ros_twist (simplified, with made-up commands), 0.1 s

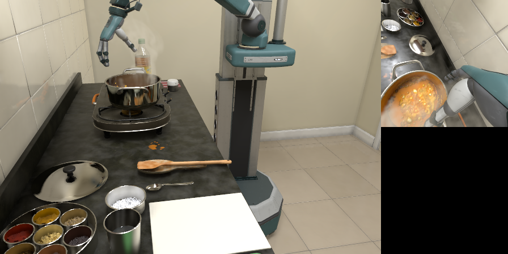R 402 -585 1126, -16 29 -94, 46 -83 -33, 96, tips 15 -12 123, 21 106 124, 4 106 126. Base. Camera 1526 -427 1343, -91 8 -41, 9 100 0

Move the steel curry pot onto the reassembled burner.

twist: {linear: {x: 0.000, y: 0.000, z: 0.000}, angular: {x: 0.00, y: 0.00, z: 0.00}}
gripper: {position: 0.096}
thumb: {thumb_x: 0.000, thumb_y: 0.000, thumb_z: 0.000}
index: {index_x: 0.000, index_y: 0.000, index_z: 0.000}
middle: {middle_x: 0.000, middle_y: 0.000, middle_z: 0.000}
cmd_vel: {linear: {x: 0.201, y: 0.000}, angular: {z: -0.05}}
